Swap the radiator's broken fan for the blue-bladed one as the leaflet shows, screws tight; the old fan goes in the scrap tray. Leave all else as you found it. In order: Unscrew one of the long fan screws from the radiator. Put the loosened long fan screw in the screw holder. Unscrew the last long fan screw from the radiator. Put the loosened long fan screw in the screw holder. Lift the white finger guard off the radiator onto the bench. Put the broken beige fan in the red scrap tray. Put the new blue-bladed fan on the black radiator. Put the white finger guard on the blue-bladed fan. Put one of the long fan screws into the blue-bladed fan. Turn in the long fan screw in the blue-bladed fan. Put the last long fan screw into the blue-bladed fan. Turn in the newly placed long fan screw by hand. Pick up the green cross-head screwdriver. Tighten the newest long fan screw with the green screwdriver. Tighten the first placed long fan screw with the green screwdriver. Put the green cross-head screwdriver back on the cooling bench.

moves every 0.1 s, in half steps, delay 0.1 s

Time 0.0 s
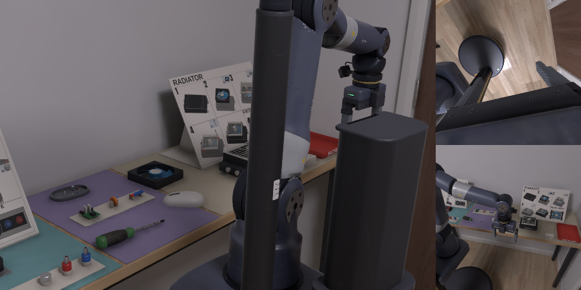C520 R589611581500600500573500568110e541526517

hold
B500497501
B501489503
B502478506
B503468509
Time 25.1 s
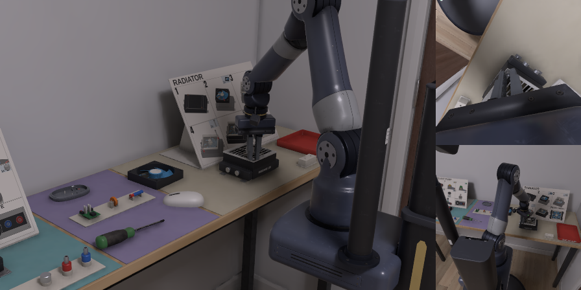C520 R531654650500600500403500475015e560533601

hold
R501498498499520502500
R500498500500566500500
R502498501500602500500
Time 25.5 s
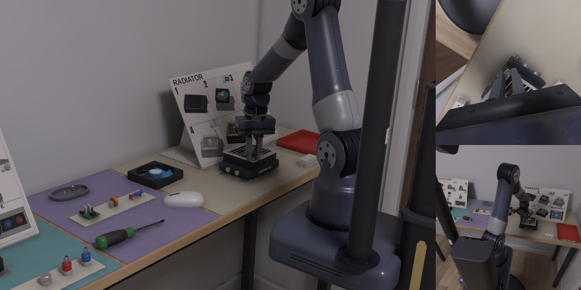C520 R531654650500600499401500483015e560533601

R500500500500616500500
R500500500500620500500
R500500500500620500500
R501498498500620500500
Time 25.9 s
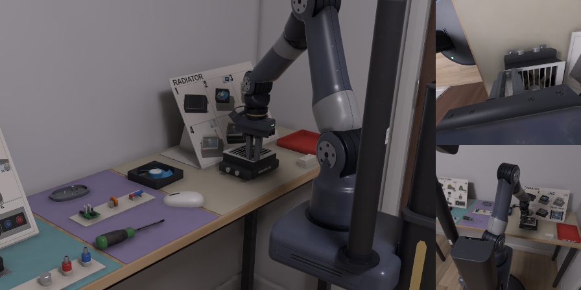C520 R531654650499600500423500564015e560533601

R503498499500620500500
R503500499500618500500
R500500500498618499500
R500500500498620499500
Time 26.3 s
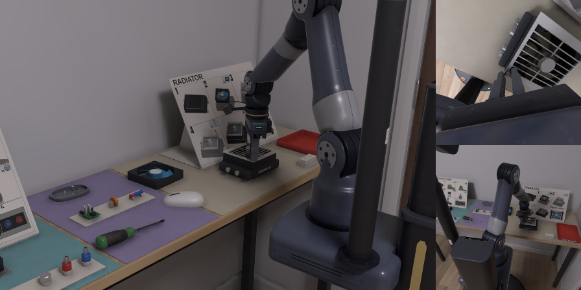C520 R531654650499600500502500600015e560533601

R500500500500618500500
R501500498500618500500
R501498498500620500500
R501498498500620500500
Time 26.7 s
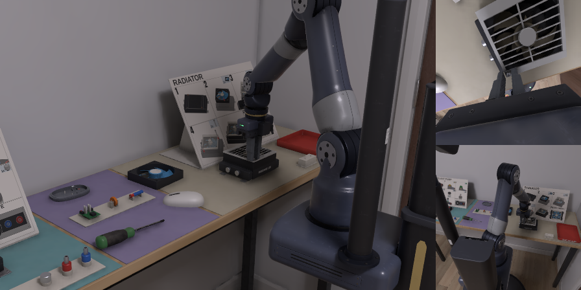C520 R531654650499600500579500562015e560533601

R500500500500620500500
R502500501498618499500
R503500499500618500500
R501498498500620500500
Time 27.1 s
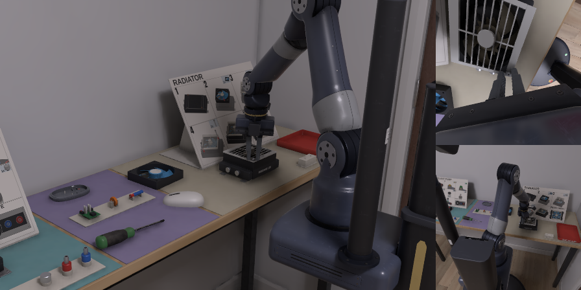C520 R531654650500600500597500477015e560533601

R500498500500618500500
R500500500500618500500
R501500498500618500500
R501500498500620500500
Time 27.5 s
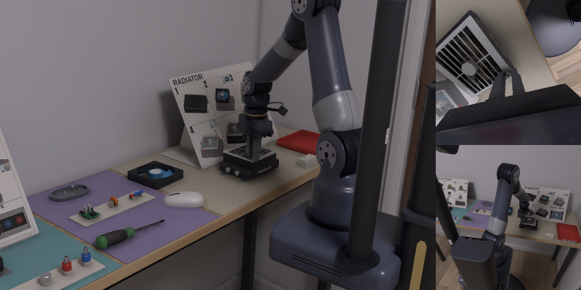C520 R531654650500600500544500410015e560533601

R502500501500620500500
R502500501500618500500
R500498500500618500500
R501498498500602500500
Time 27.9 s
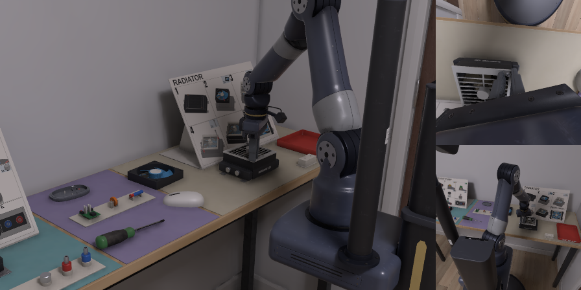C520 R531654650500600500457500410015e560533601

R501498498500556500500
hold
R500500500
hold
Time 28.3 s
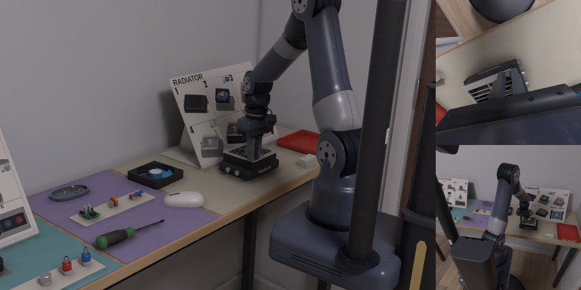C520 R531654650500600500428500430015e560533601

hold
R500498500500500500485
hold
hold
R501500498
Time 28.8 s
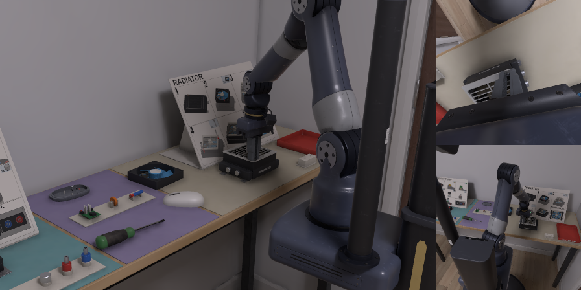C520 R531654650500600500428500430009e560533601

R501500498500496500500
R501500498500460500500
R501500498500414500500
R501500498500388500500
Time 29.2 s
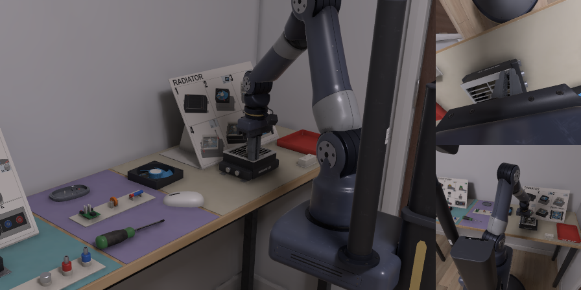C520 R531654650500600500437500422008e560533601

R501500498500382500500
R501500498500382500500
R501500498500382500500
R501500498500382500500
